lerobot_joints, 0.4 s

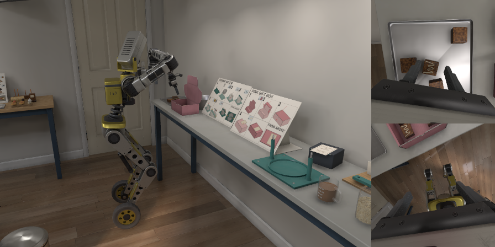R joints 121 7 -75 107 -55 97 -74, 240 37 256, 0 0 -100, 0 -100 0, 110. L joints 83 74 -79 94 84 -76 14, 494 414 78, 32 -4 -95, -12 -99 0, 58. Torso joints 328. Base. Camera -87 -2154 632, 23 92 -31, 97 -25 -1
{"right_j1.pos": 120.7, "right_j2.pos": 7.4, "right_j3.pos": -75.0, "right_j4.pos": 107.3, "right_j5.pos": -55.2, "right_j6.pos": 97.1, "right_j7.pos": -73.7, "right_grip.pos": 100, "left_j1.pos": 83.3, "left_j2.pos": 73.8, "left_j3.pos": -79.1, "left_j4.pos": 94.2, "left_j5.pos": 84.2, "left_j6.pos": -76.3, "left_j7.pos": 13.6, "left_grip.pos": 53, "t1.pos": 327.6, "forward.pos": 0.0, "left.pos": 0.0, "turn_left.pos": 0.0}

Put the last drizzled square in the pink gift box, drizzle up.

{"right_j1.pos": 120.7, "right_j2.pos": 7.3, "right_j3.pos": -75.0, "right_j4.pos": 107.2, "right_j5.pos": -55.2, "right_j6.pos": 97.1, "right_j7.pos": -73.7, "right_grip.pos": 100, "left_j1.pos": 83.2, "left_j2.pos": 73.9, "left_j3.pos": -79.0, "left_j4.pos": 94.0, "left_j5.pos": 84.1, "left_j6.pos": -76.3, "left_j7.pos": 13.4, "left_grip.pos": 53, "t1.pos": 327.6, "forward.pos": 0.0, "left.pos": 0.0, "turn_left.pos": 0.0}
